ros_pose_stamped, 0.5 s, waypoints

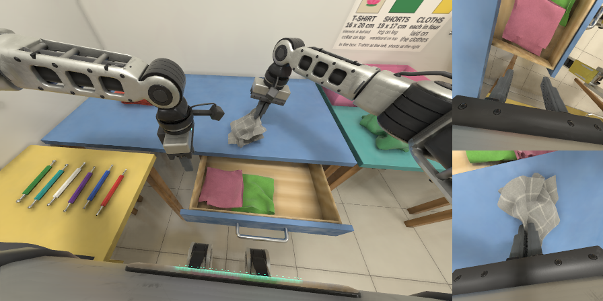R 562 -71 873, -2 21 -98, 0 98 21, 3. L 341 126 891, 0 0 -100, -99 -17 0, 50. Base. Head 5 52. Camera 115 6 1227, 61 5 -79, 9 -100 0
right_pose: {position: {x: 0.5617, y: -0.0713, z: 0.8728}, orientation: {x: 0.000, y: -0.994, z: -0.108, w: 0.009}}
right_gripper: {position: 0.0035}
left_pose: {position: {x: 0.3413, y: 0.1262, z: 0.8913}, orientation: {x: 0.763, y: -0.646, z: 0.000, w: 0.001}}
left_gripper: {position: 0.0499}
base: {forward: 0.0000, left: 0.0000, turn_left: 0.000}
head: {pan: 0.086, tilt: 0.908}

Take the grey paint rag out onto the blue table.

right_pose: {position: {x: 0.5659, y: -0.1409, z: 0.8089}, orientation: {x: -0.001, y: -1.000, z: -0.020, w: 0.009}}
right_gripper: {position: 0.0048}
left_pose: {position: {x: 0.3414, y: 0.1262, z: 0.8913}, orientation: {x: 0.763, y: -0.646, z: 0.000, w: 0.001}}
base: {forward: -0.0001, left: 0.0000, turn_left: 0.000}
